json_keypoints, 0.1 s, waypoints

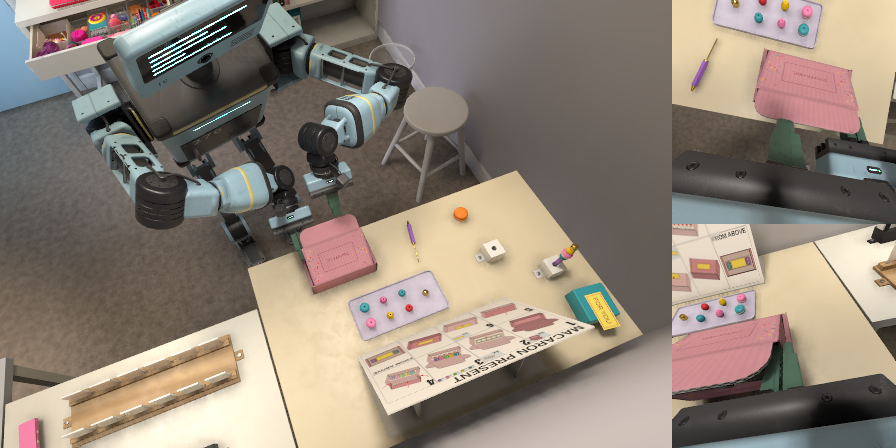R 552 -14 816, 81 -21 -55, -24 -97 1, 1. L 533 112 891, 39 -10 -92, -26 -97 -1, 0. Base. Camera 983 -141 1752, -42 23 -87, 57 82 -6
{"right": {"points": [455.2, 10.6, 882.4, 554.9, -4.0, 816.3, 549.7, -24.7, 816.5]}, "left": {"points": [486.2, 123.6, 1001.0, 530.4, 102.3, 891.0, 535.5, 121.6, 891.1]}, "base": [0.0, 0.0, 0.000]}

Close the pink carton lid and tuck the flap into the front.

{"right": {"points": [456.7, 9.5, 881.8, 554.2, -5.5, 812.7, 549.3, -24.9, 812.9]}, "left": {"points": [511.7, 87.5, 1015.8, 545.9, 69.2, 901.8, 551.1, 88.7, 902.0]}, "base": [0.7, 0.5, 0.000]}
